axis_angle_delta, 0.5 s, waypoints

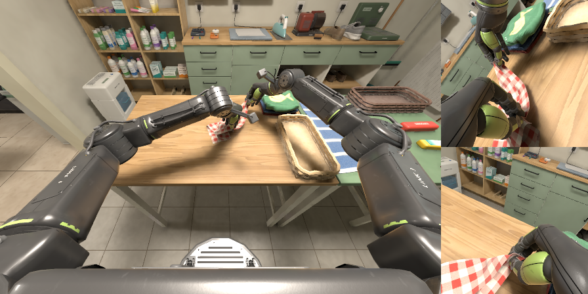R 701 -133 80, 1 42 -91, 99 14 7, 0, tips 15 53 120, 21 59 126, 4 55 125, -12 51 122, -27 52 109. L 561 -52 68, 13 4 -99, -87 48 -10, 0, tips 16 -44 124, 23 -51 126, 8 -51 126, -13 -47 121, -28 -49 109. Base. Head 0 50. Camera 101 -1 481, 64 0 -77, 0 -100 0

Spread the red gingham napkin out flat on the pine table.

right position: 0.0 0.0 0.2; rotation: -0.70 0.10 -0.71 0.3; thumb: 0.4 1.9 -1.1; index: -0.1 -2.1 -0.9; middle: 0.1 -0.7 -0.4; ring: 0.0 0.0 0.0; little: 0.0 0.0 0.0
left position: -0.1 0.1 0.5; rotation: -0.25 0.97 -0.06 0.1; thumb: 0.4 -3.2 -1.7; index: -0.4 1.9 -1.0; middle: -0.3 1.1 -0.6; ring: 0.0 -0.1 0.0; little: 0.0 0.0 0.0
base: 0.0 0.0 0.0
